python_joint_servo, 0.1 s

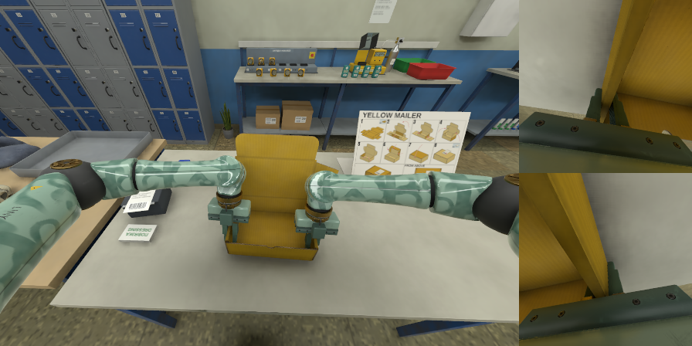R joints 92 28 -109 95 124 -91 91, 421 -125 802, -31 -1 -95, 1 -100 1, 9. L joints 86 29 -97 95 129 -105 98, 417 117 829, -36 0 -93, -1 -100 0, 14. Torso joints 280. Base. Head 5 43. Camera 174 8 1321, 73 7 -68, 9 -100 0
right.servo_j([1.604, 0.488, -1.895, 1.658, 2.172, -1.587, 1.590])
right.gripper.move(0.009)
left.servo_j([1.508, 0.501, -1.685, 1.661, 2.252, -1.829, 1.719])
left.gripper.move(0.014)
torso.move(0.280)
base.move(0.000, 0.000, 0.000)
head.move(0.092, 0.742)

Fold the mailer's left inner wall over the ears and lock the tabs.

right.servo_j([1.600, 0.472, -1.900, 1.632, 2.197, -1.600, 1.586])
right.gripper.move(0.008)
left.servo_j([1.515, 0.480, -1.701, 1.647, 2.261, -1.846, 1.732])
left.gripper.move(0.008)
